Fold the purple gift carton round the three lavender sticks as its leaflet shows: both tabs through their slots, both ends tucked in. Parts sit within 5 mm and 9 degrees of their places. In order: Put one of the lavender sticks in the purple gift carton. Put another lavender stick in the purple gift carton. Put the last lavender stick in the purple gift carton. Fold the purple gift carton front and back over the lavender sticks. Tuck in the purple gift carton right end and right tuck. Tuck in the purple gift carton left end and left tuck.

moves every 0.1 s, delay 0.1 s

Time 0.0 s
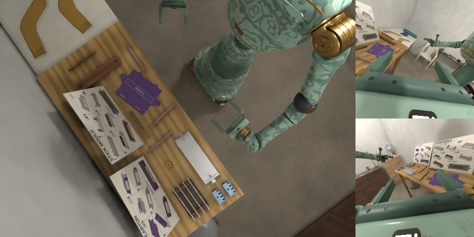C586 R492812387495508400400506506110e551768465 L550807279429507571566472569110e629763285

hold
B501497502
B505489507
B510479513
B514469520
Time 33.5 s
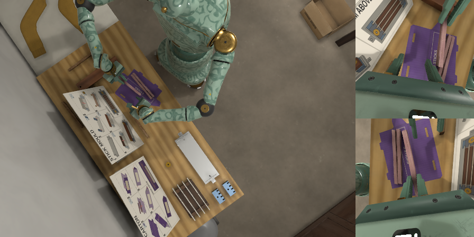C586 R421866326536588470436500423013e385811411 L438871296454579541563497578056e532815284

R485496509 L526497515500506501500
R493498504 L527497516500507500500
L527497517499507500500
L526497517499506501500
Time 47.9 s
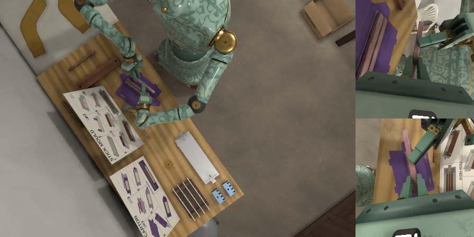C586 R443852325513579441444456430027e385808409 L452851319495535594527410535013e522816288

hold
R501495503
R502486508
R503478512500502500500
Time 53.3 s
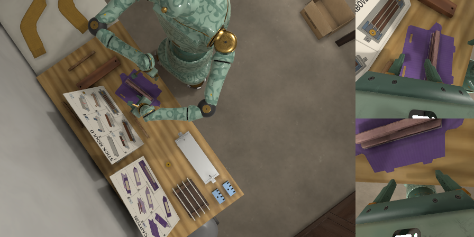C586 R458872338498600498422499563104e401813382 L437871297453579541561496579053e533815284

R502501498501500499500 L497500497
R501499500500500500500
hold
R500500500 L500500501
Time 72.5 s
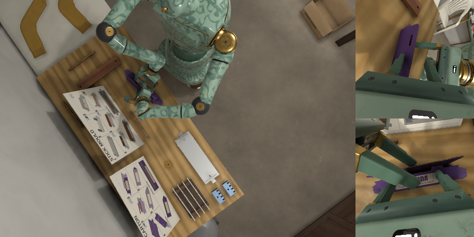C586 R449872320456576452427500568104e418789366 L447864320483565575555443561053e527815286

R501499501 L496497495
R502499501500501500500 L495498494500501500500
R502498502501501499500 L495499494
R503499503 L495499495
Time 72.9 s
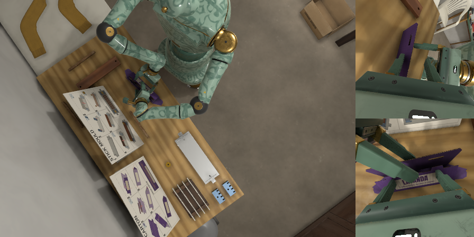C586 R449872320455576453427500569104e418789366 L446863318484564575555443561053e525815287

R503501503502500498500 L496499496
R503503503
R502504502502500498500
R502504502502500498500e500501500
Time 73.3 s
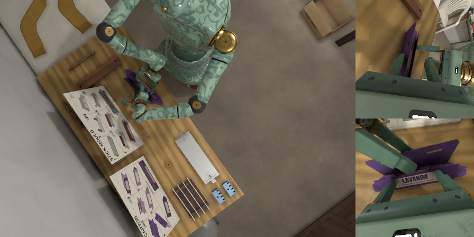C586 R450873321457578455428500569104e418789367 L444863316484564575555443561053e522814287

R502504502502500498500 L501500501
L503499504
R501501501502500498500 L505499506
L506499507
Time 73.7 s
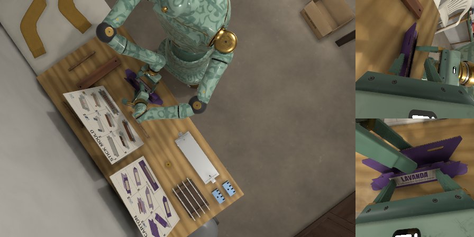C586 R451874321459580457428500569104e417790367 L445863317484565575555443561053e523814287

R500500501 L506500507
L506500507
L506500506
L505500505
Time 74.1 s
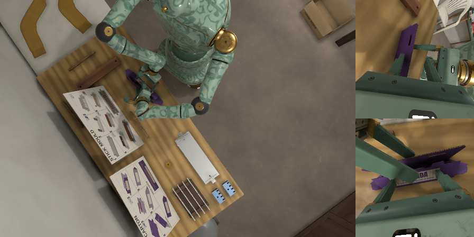C586 R451874322460581458428500569104e417790367 L447863319484565575555443561053e526815286

L503501504
hold
hold
hold
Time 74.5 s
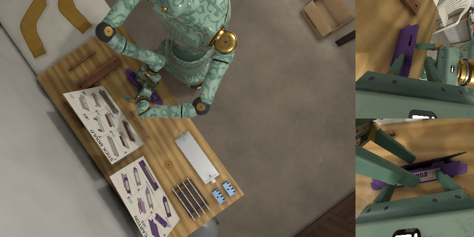C586 R451874322460581458428500569104e417790367 L448864321484565575555443561053e527815286

L501499501
R501499501
R501498501 L501500501
R501498501 L501500502
L502500503
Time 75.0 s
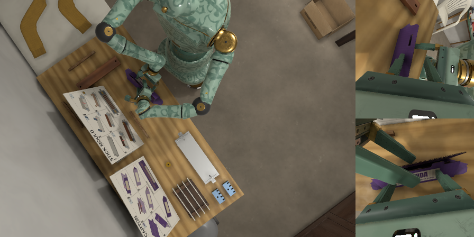C586 R451874322460581458428500569104e417790367 L448864321484565575555443561053e528815286

L503500503e502497498
hold
L501500501
hold
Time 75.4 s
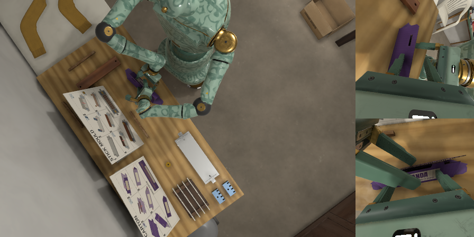C586 R451874322460581458428500569104e417790367 L449864321484565575555443561053e528815285

R500500501
hold
L501500502
R500499501 L502500503
L502500503
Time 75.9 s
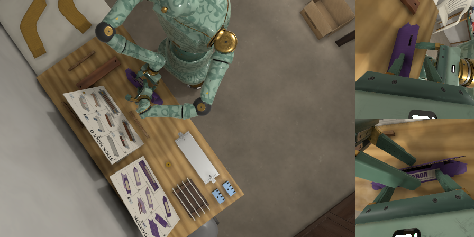C586 R451874322460581458428500569104e417790367 L449864322484565575555443561053e528815285

L502500502
R501499501 L502500502
hold
R501499501 L501500502
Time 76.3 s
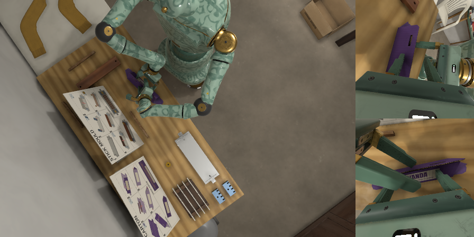C586 R452874322460581458428500569104e417790367 L450864323484565575555443561053e529815285

R501499501 L501501502
R501499501 L502501502
L502501502
L502501502
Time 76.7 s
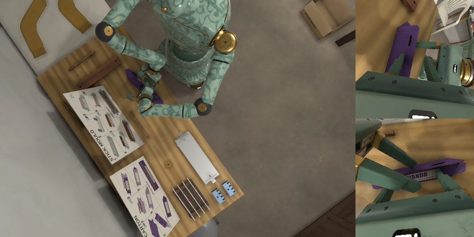C586 R452873323460581458428500569104e417789367 L450865323484565575555443561053e529815285

L503501503
L503502504
R500499500 L503502504
hold
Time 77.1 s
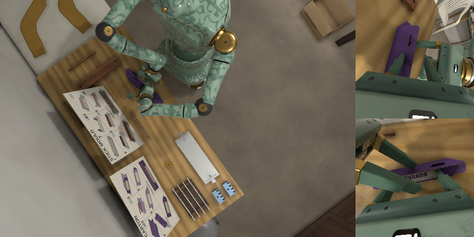C586 R452873323460581458428500569104e417789367 L451865324484565574556444561053e530816285

hold
L500500501
L499499499
hold
L499499500
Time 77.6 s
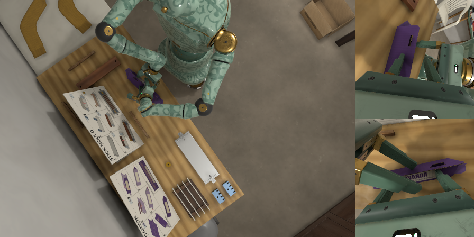C586 R452873323460581458428500569104e417789367 L451865323484565575555443561053e530816285

hold
hold
R503498502502501498500 L498498498499501500500
R506496504503501497500 L496498496
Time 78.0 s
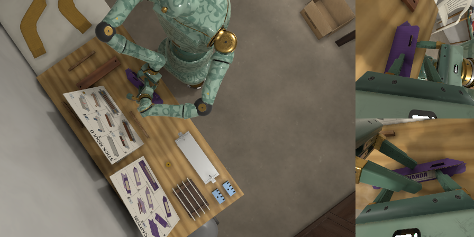C586 R452873323460581458428500569104e417789367 L450865323485565575555443561053e530816285

R504496503503501497500 L495498495499502500500
R502498502 L496499496499502500500
hold
hold
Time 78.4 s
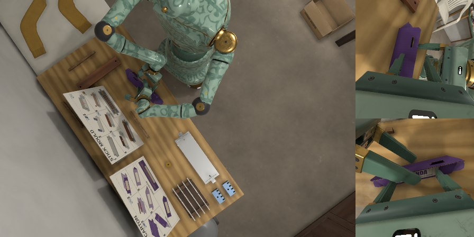C586 R453872323462584461428500570104e416789368 L449864321486566574557444560053e527814286

L500499500
hold
R500499501
R501496506504497498500
R501493512508494496460 L500500500499500500500
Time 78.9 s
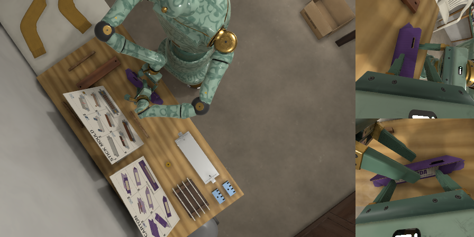C586 R453872324462584461428500570104e416789368 L448864321486566574557444560053e526814286

R498492516509490496460 L498501497495501500500
R494493518510486497464 L497503495490503499520
R492494519510485498500 L499505495486504500500
R491494519509485499500 L502506498483503501500
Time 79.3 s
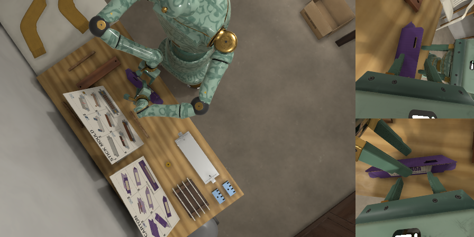C586 R452869330471590468419495559060e409786373 L448865320488571570558448563060e525812286

R492494518508484500500 L504506498481503502500
R491495516507483500460 L505506498481504502500
R490496514506483500460 L505506498481504502500
R490497513505482501487 L504505498481503502500
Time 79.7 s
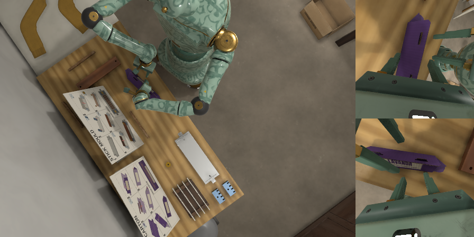C586 R449867337479594472408490537030e402782381 L449868319490586550562466571073e525806285

R490497512504482502500 L504505498481503501500
R490498510503482502500 L504506499481504501500
R490499509502482502500e490490517 L504509499481504500500
R490499508501482502500e491491517 L503513499482503498492
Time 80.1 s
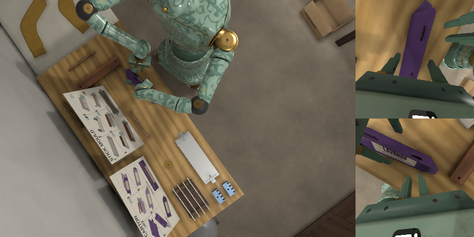C586 R444866342484595473402486511017e398779388 L451871318490596524566488574073e523800285

R490499508501482502500e492493517 L502519499485502495500
R490499508501482502500e491494518 L501523499488501493500
R490499508500482502500e491494519 L501520500493501494500
R490500507500482502500e491495519 L501514501497500497497
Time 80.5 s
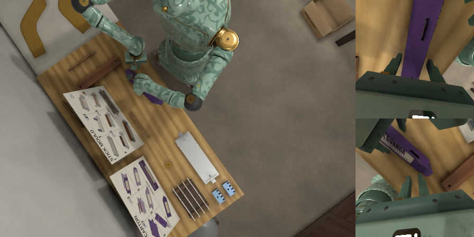C586 R440866345489595470403483484017e394775395 L451878317497600503568500573065e515797289

R491499507501482502500e493494518 L500506500
R491499508501482502500e494494518 L501503501500500500496
R490499508501482502500e491499521
R490500507501482501500e490506522 L499503499500500500482
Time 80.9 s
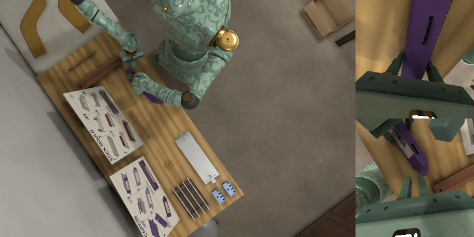C586 R436866348494595468411481459017e391773403 L452881317500600500569500573058e512798291

R492500507501483501500e490508521
R492500506500486502500e493508517
R495500503500492501500e496505510
Re498501505
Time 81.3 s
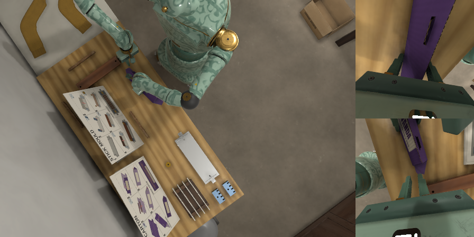C586 R432866351500595468424479439017e387776411 L452881317501600501569499573055e512798291

R500499500
hold
hold
hold
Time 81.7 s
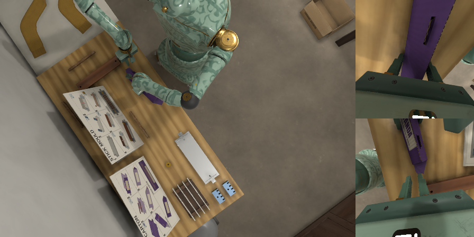C586 R431866351500595468425479437017e387776412 L452881317501600501569499573055e512798291

hold
L500503500
R500499499
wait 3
R499500497498494500500e496507507 L503501496501497502500
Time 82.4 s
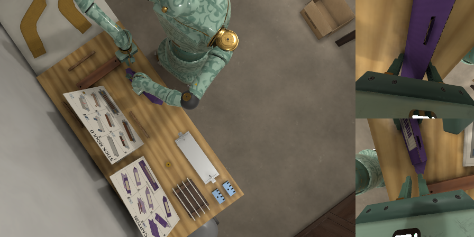C586 R431865351500595468425479437017e387776412 L452881317501600500569499573055e512798291

R498501493496489499500e494514511 L506499493502495503500
R497502491495486499500e494514512 L508497491502493504500
R497502490495484499500e493514514 L509496491503493504500
R498501491494483498500e494515515 L509494490503493504500
